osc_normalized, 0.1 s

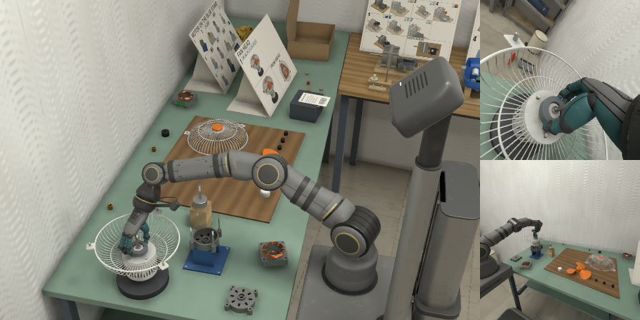R 639 73 133, 0 0 -100, 45 89 0, 43, tips 13 8 104, 18 63 105, 3 64 105. Base. Camera 58 1155 1297, 21 -78 -59, -97 -25 -1

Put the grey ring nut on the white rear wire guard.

[-0.003, 0.000, 0.000, 0.000, 0.000, -0.132, 0.31, -0.001, -0.015, 0.003, 0.000, 0.010, 0.003, 0.003, 0.007, 0.002, 0.000, 0.000, 0.000]
